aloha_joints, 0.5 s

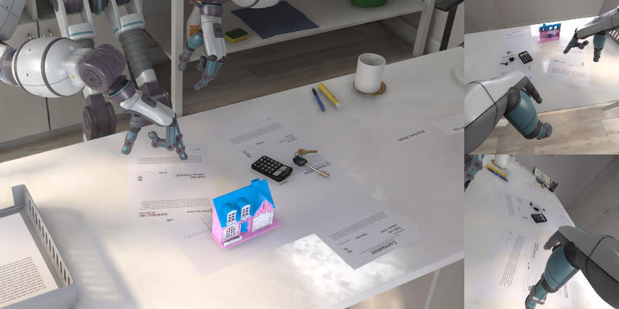R joints 70 38 -33 93 65 -73 -26, 800 -202 73, 6 -3 -100, 58 82 1, 83, tips 22 -14 152, 22 125 154, 8 54 93. L joints 85 44 -69 129 49 -84 98, 574 7 116, -22 -41 -89, -94 -16 31, 37, tips 21 -18 153, 22 -95 155, 8 -54 93. Torso joints 407. Camera 2104 -780 1106, -69 42 -59, 49 87 5
[1.491, 0.763, -1.201, 2.257, 0.857, -1.463, 1.703, 0.31, 0.021, -0.018, 0.153, 0.022, -0.095, 0.155, 0.008, -0.054, 0.093, 1.217, 0.657, -0.585, 1.623, 1.127, -1.271, -0.460, 0.70, 0.022, -0.014, 0.152, 0.022, 0.125, 0.154, 0.008, 0.054, 0.093, 0.407]

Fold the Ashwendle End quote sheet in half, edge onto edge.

[1.420, 0.712, -1.209, 2.240, 0.818, -1.421, 1.799, 0.23, 0.021, -0.024, 0.153, 0.022, -0.089, 0.155, 0.008, -0.054, 0.093, 1.219, 0.636, -0.622, 1.594, 1.130, -1.241, -0.528, 0.70, 0.021, -0.014, 0.152, 0.022, 0.130, 0.153, 0.008, 0.054, 0.093, 0.408]
